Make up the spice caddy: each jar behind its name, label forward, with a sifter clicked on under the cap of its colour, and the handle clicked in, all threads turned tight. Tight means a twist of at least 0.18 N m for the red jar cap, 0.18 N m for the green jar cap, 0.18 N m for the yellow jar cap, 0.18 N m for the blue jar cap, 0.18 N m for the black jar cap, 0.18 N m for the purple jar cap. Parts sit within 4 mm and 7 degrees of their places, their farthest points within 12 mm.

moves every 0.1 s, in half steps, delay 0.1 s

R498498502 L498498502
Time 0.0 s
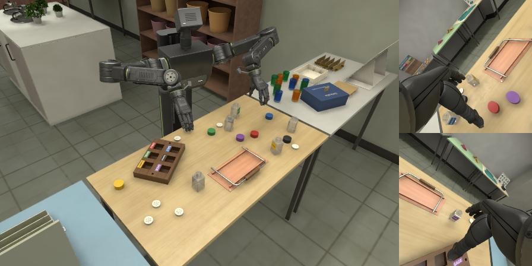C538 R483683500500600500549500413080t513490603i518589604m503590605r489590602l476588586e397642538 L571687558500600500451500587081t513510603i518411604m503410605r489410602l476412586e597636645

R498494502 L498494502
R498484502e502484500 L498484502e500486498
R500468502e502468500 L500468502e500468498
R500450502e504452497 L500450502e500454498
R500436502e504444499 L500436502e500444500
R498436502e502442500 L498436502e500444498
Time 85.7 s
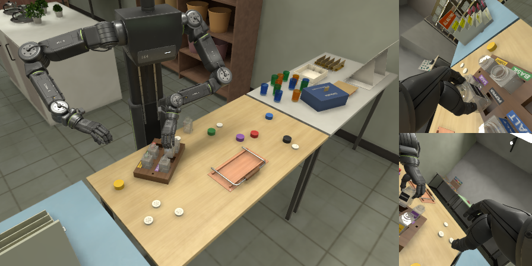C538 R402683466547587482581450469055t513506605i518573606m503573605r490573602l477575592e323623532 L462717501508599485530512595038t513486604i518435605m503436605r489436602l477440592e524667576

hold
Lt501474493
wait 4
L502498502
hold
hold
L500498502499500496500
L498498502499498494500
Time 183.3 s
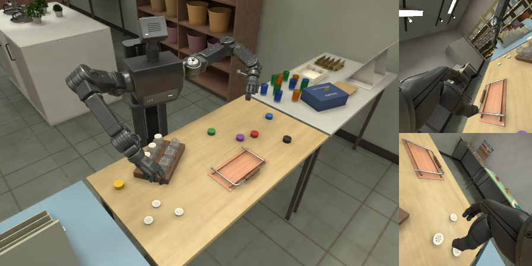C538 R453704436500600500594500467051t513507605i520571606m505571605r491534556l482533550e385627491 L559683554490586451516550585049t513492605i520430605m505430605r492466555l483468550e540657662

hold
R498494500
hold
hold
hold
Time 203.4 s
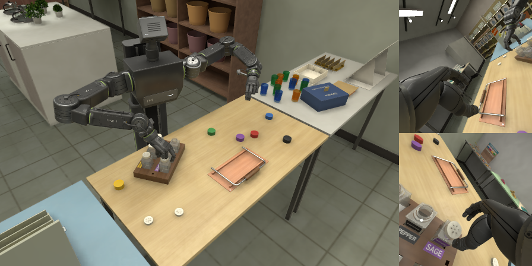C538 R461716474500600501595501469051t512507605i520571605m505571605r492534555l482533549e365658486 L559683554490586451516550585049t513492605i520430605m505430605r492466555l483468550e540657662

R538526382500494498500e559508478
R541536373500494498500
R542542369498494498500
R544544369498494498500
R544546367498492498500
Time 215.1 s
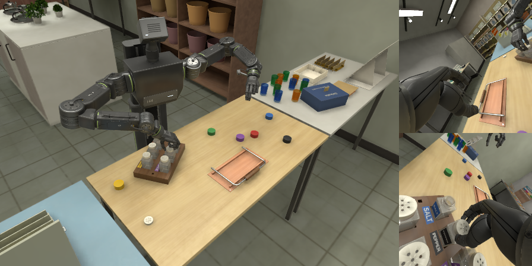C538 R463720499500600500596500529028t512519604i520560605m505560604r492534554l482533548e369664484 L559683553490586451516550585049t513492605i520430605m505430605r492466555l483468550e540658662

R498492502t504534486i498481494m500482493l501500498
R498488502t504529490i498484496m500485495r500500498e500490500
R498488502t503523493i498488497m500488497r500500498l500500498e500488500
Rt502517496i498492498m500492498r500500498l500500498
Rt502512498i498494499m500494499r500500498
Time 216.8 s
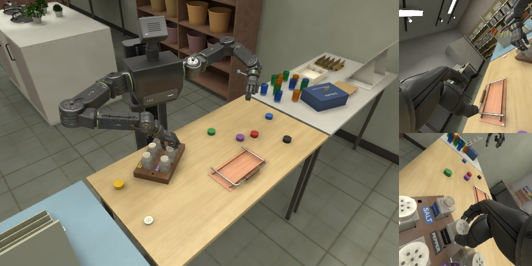C538 R464720499500600500596500529032t513516604i520561605m505561605r492535549l482535544e369663484 L559683553490586451516550585049t513492605i520430605m505430605r492466555l483468550e540657662

Rt500498500i500503500m500503500
Rt500495500i500506500m500506500r500500501l500500501
Rt500494500i500507500m500507500r500500502
Rl501499504
Rr500500502
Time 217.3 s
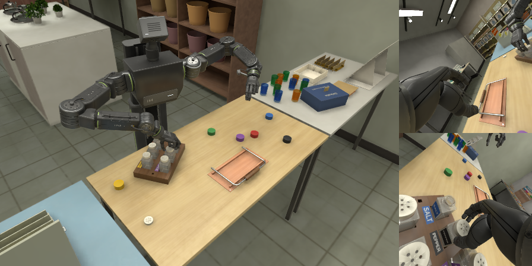C538 R464721499500600500596500529045t513510604i520568605m505568605r492535550l481535545e369663484 L559683553490586451516550585049t513492605i520430605m505430605r492466555l483468550e540657662

Rl500499502
Rr500500502l500500501
Rl500500501
R498492500r500500502
R498482500
R494468489500502500500t500499500i500502500m500502500r500500502
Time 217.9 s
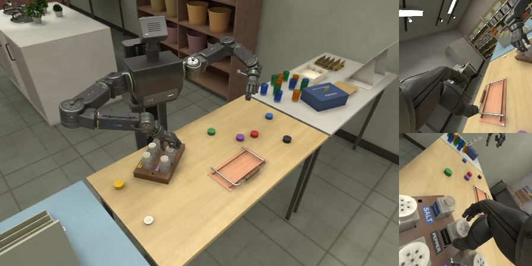C538 R464720499500600500596500529048t513509604i520569605m505570605r492534554l482534549e369663484 L559683553490586451516550585049t513492605i520430605m505430605r492466555l483468550e540657662

R491458471500506500500l500499501
R486460444500510500500
R480474410500516500500r500499501
R476496382500522500500
R473516367500524500500
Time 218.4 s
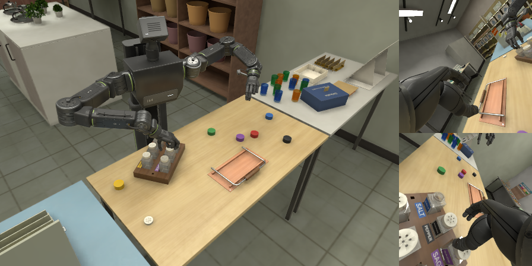C538 R461714484500600501598500520051t513508604i520571605m505571605r492534556l482533550e366662485 L559683553490586451516550585049t513492605i520430605m505430605r492466555l483468550e540657662

R470528359500526500500e496516501
R469534357498526500500e506516497
R469536357498528500500e513516494
R469536357498528500500e523520490
R469536355498528500500e532520486
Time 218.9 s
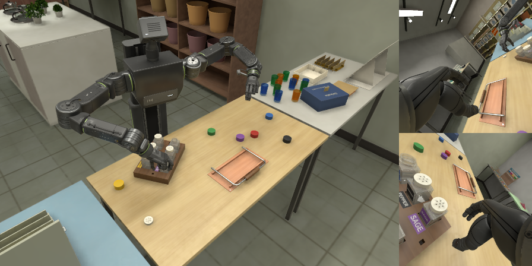C538 R456720458500600501600500504051t513508604i520571605m505571605r492533556l482533550e366665485 L559683553490586451516550585049t513492605i520430605m505430605r492466555l483468550e540657662

R469536355498526500500
R471536355498526500500
R471536357498528500500
R473536365496526501500
R475536380496524501500
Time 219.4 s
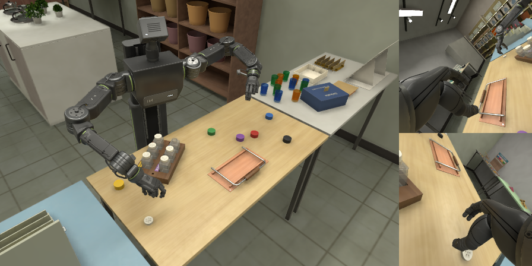C538 R450728426500600502599500484051t513508604i520571605m505571605r492533556l482533550e376671481 L559683553491587451516550585049t513492605i520430605m505430605r492466555l483468550e540657662

R480534408496518501500
R486532442498512500500
R493526469
hold
R499508496
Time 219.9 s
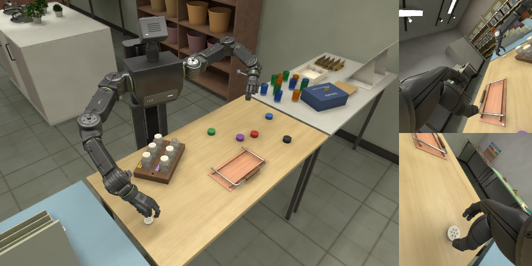C538 R448733416500600501597500478051t513508604i520571605m505571605r492533556l482533550e386676480 L559683553490586451516550585049t513492605i520430605m505430605r492466555l483468550e540657662

hold
hold
hold
R498506500
R498516500
R498534500
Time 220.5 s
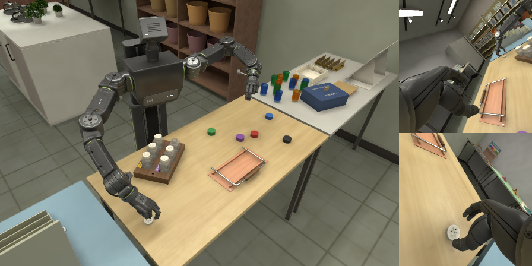C538 R448734416500600501597500477051t513508604i520571605m505571605r492533556l482533550e387677480 L559683553490586451516550585049t513492605i520430605m505430605r492466555l483468550e540657662

R498546500t500503500i500496500m500497500
R498546502t500509500i500491500m500492500
R498536500t500512500i500488500m500488500
R498522502t500504500i500498500m500498500r500500499
Rt501517496i499492499m500493498r500500498l501501499
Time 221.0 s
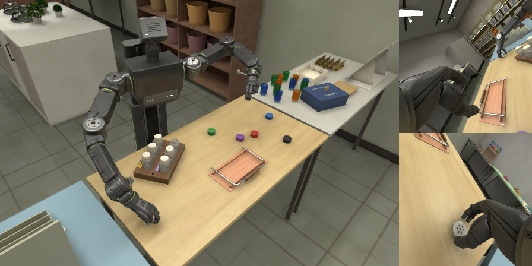C538 R448742416500600501597500477033t513516604i520562605m505562605r492533556l482533550e389681481 L559683553490586451516550585049t513492605i520430605m505430605r492466555l483468550e540657662

Rt503531489i498485496m499486495r500500497l501500498
Rt505539481i498478493m499480492l501500498
Rt505537483i498478493r500500497l501500498
Rt505538482i497476493m500480493l501500498
Rt505536483i496477493m500481493r500500498l500500498
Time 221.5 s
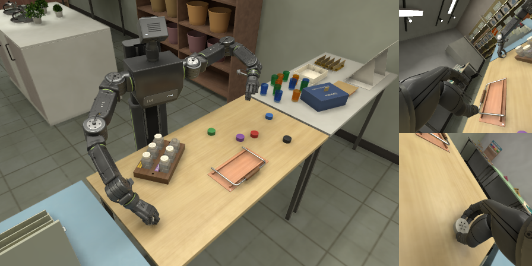C538 R448743416500600501597500477027t513521604i522561605m504560604r492533552l483533547e389682481 L559683553490586451516550585049t513492605i520430605m505430605r492466555l483468550e540657662

Rt504533486i496481495m500484494r500500498l500500498
Rt503527490i497485496m500488496r500500498l500500498
Rt502519495i498489498m501492498r500500498
Rt502514496i499491498m501494498r500501498l500501498
Rt501511498i500493499m501496499
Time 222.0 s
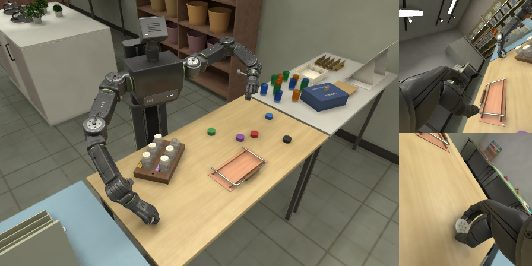C538 R448743416500600501597500477029t512520604i520561605m505560605r492533549l482533545e389682481 L559683553490586451516550585049t513492605i520430605m505430605r492466555l483468550e540657662

R498494502t501508498i500494499m500497499e500490500
R499484504t501512498i499492499m500495499r499501499l500501499
R501466520500496500500t502521494i498489497m500492497
R507450543500488500500t503528490i498485496m500488496r500501499
R513440577500480500500r500501500
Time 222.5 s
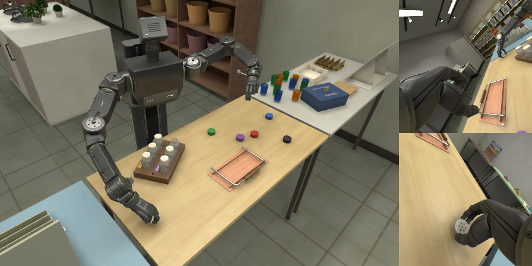C538 R448740417500600500598500478029t512519604i520561605m505560605r491535547l482535543e386678480 L559683553490586451516550585049t513492605i520430605m505430605r492466555l483468550e540657662

R519436608500470500500t503528490i498484496m499487496
R524436630500466498500r500501500e427456513
R526436642502462498500t503526491m500488496e439460513
R527438645502460500500t503523493i498486497m500490497e449462513
R528438647502460500500t502519495i499488498m500492498e460468513
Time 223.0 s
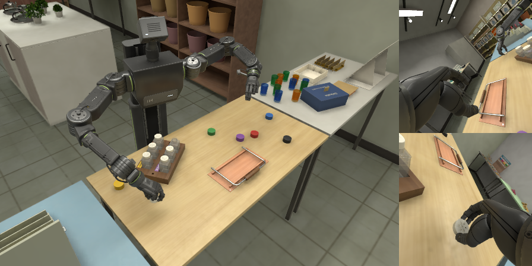C538 R453728439500600500600500499028t512520604i520561605m505560605r492536547l482535543e372670483 L559683553490586451516550585049t513492605i520430605m505430605r492466555l483468550e540657662

R528438647502460500500t502516496i499490498m500493498e473472509
R528438647502460500500t502514497i499491498m500495499e483470507
R528436647502460500500t501511498i498493498m500496499
R528438647502460500500
R528436647502460500500t502514497i499492498m500495498
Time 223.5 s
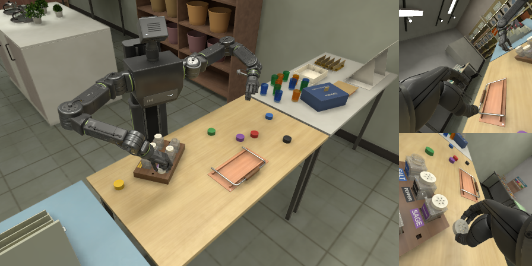C538 R459716468500600499597500526029t512518605i520561605m505560605r492536547l482535543e367664484 L559683553490586451516550585049t513492605i520430605m505430605r492466555l483468550e540657662

R527436645502460500500t502519495i499489498m500493498
R525438646502458502500t502522493i499488497m500491497
R528440647502458500500t503523493i498487497e541464491
R527452644502460500500e551466489
R525470632502464500500t503522494
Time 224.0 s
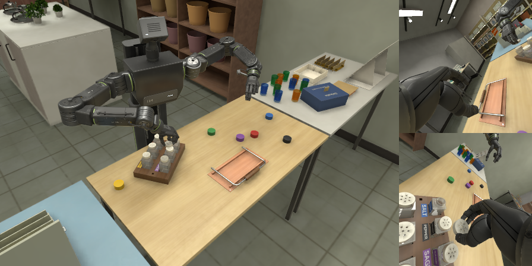C538 R464704497500600500586500551028t512519604i520561605m505560605r492536547l482535543e373658483 L559683553490586451516550585049t513492605i520430605m505430605r492466555l483468550e540657662

R519500608502470500500t502521494
R512534579502478500500
R506552548t502519494i499488497m500492497
R502552524t502518495i499489497m500493498
R500540510
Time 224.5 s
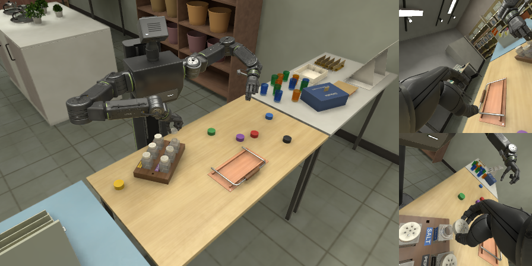C538 R468708515499600500576500565028t512519604i520561605m505560605r492536547l482535543e380659481 L559683553490586451516550585049t513492605i520430605m505430605r492466555l483468550e540657662

R499522504500498500500t502520495
Rt502521494i498488497m500492497
Ri498487497m500491497
hold
Rt503522493
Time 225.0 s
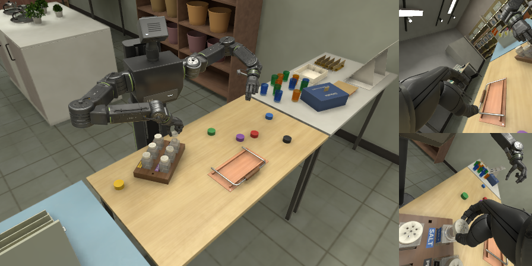C538 R468711515499600500576500566028t512519604i520561605m505560605r492536547l482535543e381660481 L559683553490586451516550585049t513492605i520430605m505430605r492466555l483468550e540657662

hold
hold
R498506500
R498512500
R498522500
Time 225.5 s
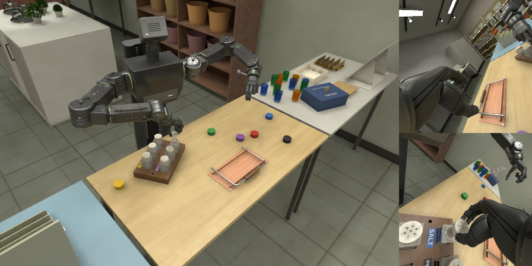C538 R468711515499600500576500566028t513519604i520561605m505560605r492536547l482535543e381661481 L559683553490586451516550585049t513492605i520430605m505430605r492466555l483468550e540657662

R498528500t502521494
R498532500e500510498
R498532500
R496528501
R498522502t501520495i499488497m500492498
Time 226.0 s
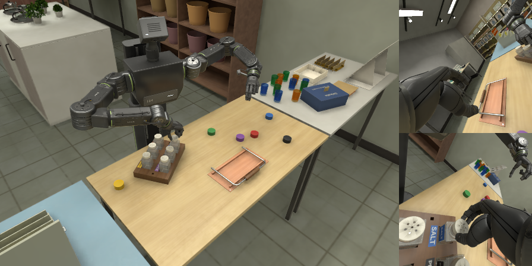C538 R468717515499600500576500566028t513519604i520561605m505560605r492536547l482535543e381663481 L559683553490586451516550585049t513492605i520430605m505430605r492466555l483468550e540657662

R496514501
hold
R498502500t502518495m500493498
Rt502517495i498489498
Rt502516496i498490498m500494498
Rt503517496
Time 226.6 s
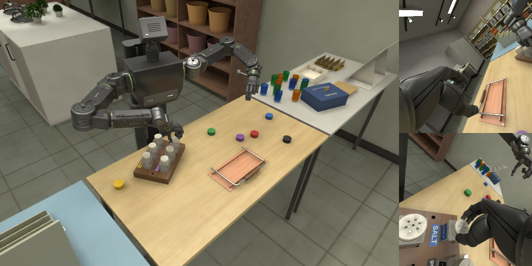C538 R468719515499600500576500566029t512519604i520561605m505560605r492536547l482535543e381664480 L559683554490586451516550585049t513492605i520430605m505430605r492466555l483468550e540657662

Rt501509498i500495499m500497499
Rt499500500i501500500m500500501
Rt499499500i500501500m500501500
Rt500499500i500501500m500502500
Rt500499500i500502500m500502500
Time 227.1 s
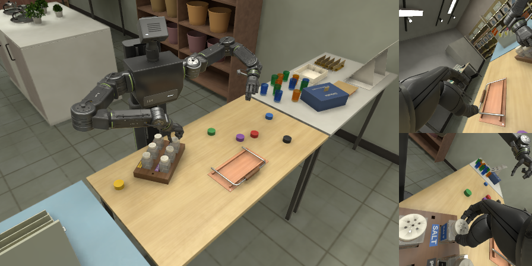C538 R468719515499600500576500566033t512517605i520562605m505562605r492536547l482535543e381664480 L559683553490586451516550585049t513492605i520430605m505430605r492466555l483468550e540657662

Rt500498500i500503500m500503500
Rt500492500i500507500m500506500r500500501l500500502
Rt501494500i500505500r500497503l500499503
Rr500498505l500498505
Rr500499503
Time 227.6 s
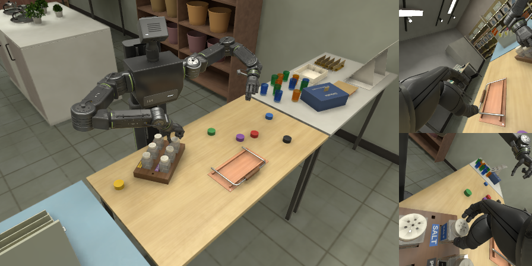C538 R468719515499600500576500566045t512510605i520568605m505568605r492534550l482534546e381664480 L559683553490586451516550585049t513492605i520430605m505430605r492466555l483468550e540657662

Rr500500502l500500503
Rr500500502l501500501
Rl501500501
Rr500500502l500500501
R496496503r500500502l500500501
R496490503l500500501
R499484504500500498500
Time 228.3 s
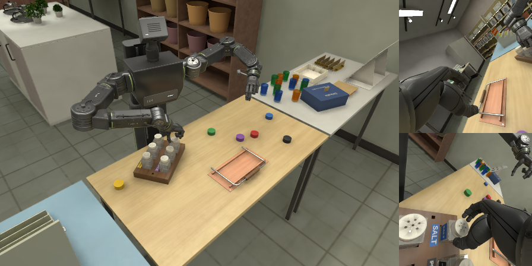C538 R468719515499600500576500566045t513510605i520568605m505568605r492534555l482533550e381664480 L559683553490586451516550585049t513492605i520430605m505430605r492466555l483468550e540657662

R503478508501500496500
R508476511505500493500
R513478516508500490500
R518484519512500486500
R520494521515500483500
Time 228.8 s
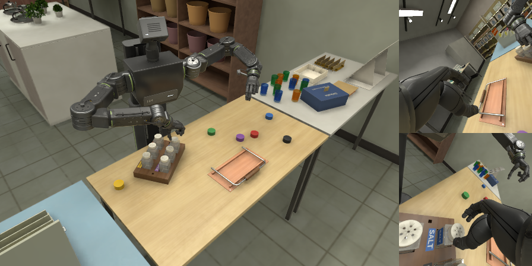C538 R470715517503600503575496566045t513510605i520569605m505568605r492534555l482533550e381664480 L559683553490586451516550585049t513492605i520430605m505430605r492466555l483468550e540657662

R520502519513500483500
R513508514
R506512509505500493500
R501518506
R498520502
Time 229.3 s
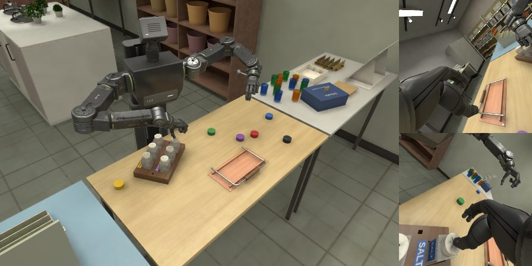C538 R474716521511599510575485565046t513510605i520569605m505568605r492534555l482533550e382668480 L559683553490586451516550585049t513492605i520430605m505430605r492466555l483468550e540657662

R498524500e504504499
R498526500t500501500e502506500
hold
R500520500
R500512500t501500501
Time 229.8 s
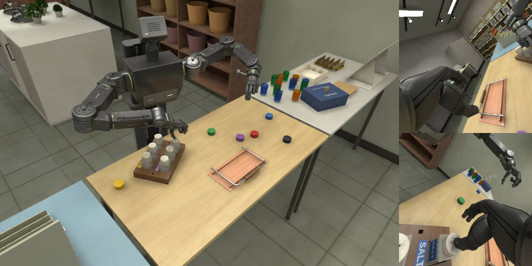C538 R473717520510599509575486565045t512511603i520569605m505568605r492534555l482533550e382667480 L559683554490586451516550585049t513492605i520430605m505430605r492466555l483468550e540657662

R500502502
R498492502
R493486497500500500500
R484484489495500507500t500501501
R475488484488500512500
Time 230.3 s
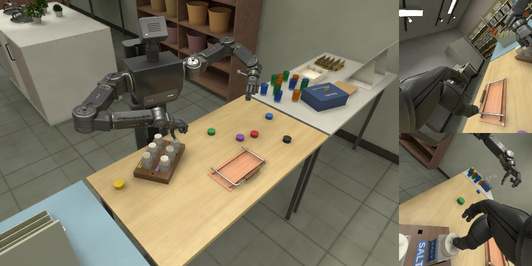C538 R473716520510599509575486565045t513510605i520569605m505568605r492534555l482533550e382666480 L559683553490587451516550585049t513492605i520430605m505430605r492466555l483468550e540657662

R472498480486500515500
R477512482488500514500
R481520485490500512500t500499499
R486526490t500504499i499495500m500495500
R491526495
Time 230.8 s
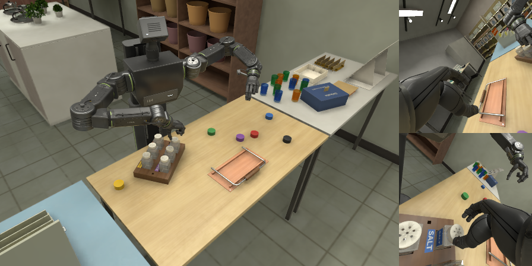C538 R469717516501600502575498566045t513511605i520568605m505568605r492534555l482533550e381664480 L559683553490586451516550585049t513492605i520430605m505430605r492466555l483468550e540657662

R496522499498500502500t499505500i500495500m500495500
Rt499504500i500495500m500495500
Rt500504500i500496500
Rm500498499
R498500502t501515497i499493499m500494498r500500498l500500498
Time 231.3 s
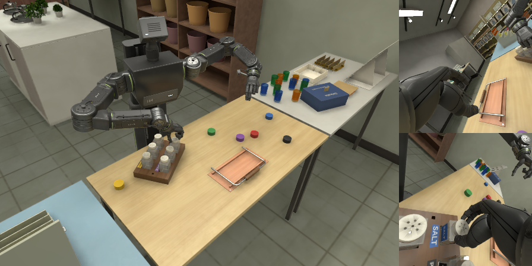C538 R468720516500600500576500566032t513516604i520561606m505560605r492534555l482533550e382665480 L559683553490586451516550585049t513492605i520430605m505430605r492466555l483468550e540657662

R498496502t502525493i499489497m500489496
R498492502t502525492i499488496r500500497l501500498
R498488500t502524493i499487496m500488496l501501498
Rt502521495i499488497m500489497r500500498
R496492501t501512498i499493499m500493499r500500498l500500498
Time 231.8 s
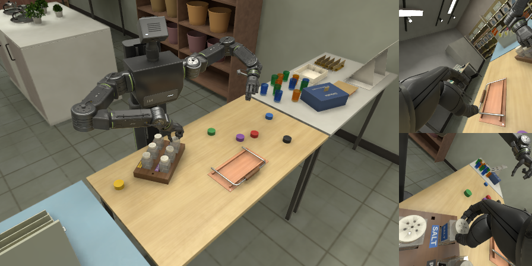C538 R468719516499600500575500566028t513518604i520560605m505559605r492534552l482534547e382664480 L559683553490586451516550585049t513492605i520430605m505430605r492466555l483468550e540657662

Rt501510498i499494499m500495499r500500498l500500498
Rt501505499i499497499m500498499r500500498
Rt500501500i500499500m500500499r500501499l500501499
Rt500501500r500501501l500500501
Rt500506499i500497499m500498499r500501502l500500502
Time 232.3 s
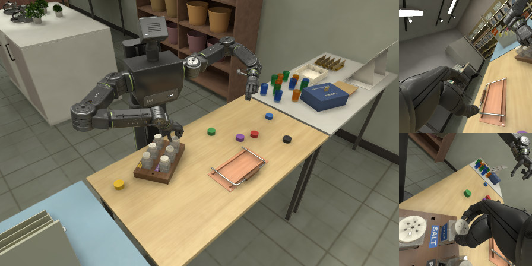C538 R468719516500600500575500566032t513516605i520560605m505560605r492534550l482534545e381664480 L559683553490586451516550585049t513492605i520430605m505430605r492466555l483468550e540657662

Rt501511498i499495499m500495499
Rt501510498m500496499r499500500l500500499
R498504500t500503500i500499500m500499500r500500499l500500499
R498510500t500498500i500501500m500501500
Rt500497500i500502500m500502500
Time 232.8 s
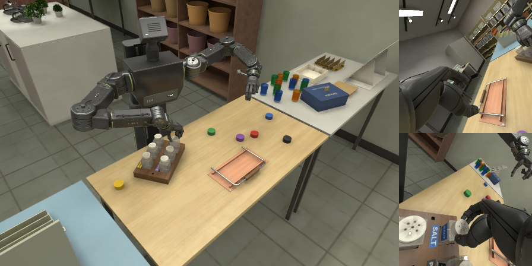C538 R468719516500600500575500566032t513516605i520561605m505560605r492535550l482534546e381664480 L559683553490586451516550585049t513492605i520430605m505430605r492466555l483468550e540657662

Rt500497500i500502500m500503500
Rt500497500i500503500m500503500
Rt500494500i500507500m500507500r500500502l500500501
Ri500507500m500507500r500499502l501499502
Rt500497500r500499504l501499502
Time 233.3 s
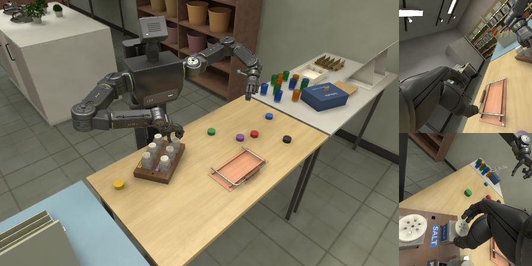C538 R468720516500600500575500566045t512510605i520568605m505567605r492534552l482534547e382665480 L559683553490586451516550585049t513492605i520430605m505430605r492466555l483468550e540657662

Rl500499502
hold
Rr499500501l500500502
hold
R498496502r500500501
R498488502e500488500
R498474502e498480500
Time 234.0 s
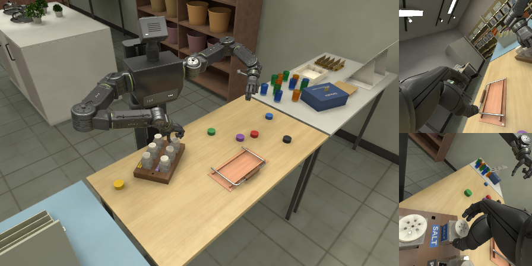C538 R468719516500600500576500566048t512509604i520570605m505569605r492534555l482533550e382664480 L559683553490586451516550585049t513492605i520430605m505430605r492466555l483468550e540657662

R498458500
R496454501
R496458501
R498470500
hold
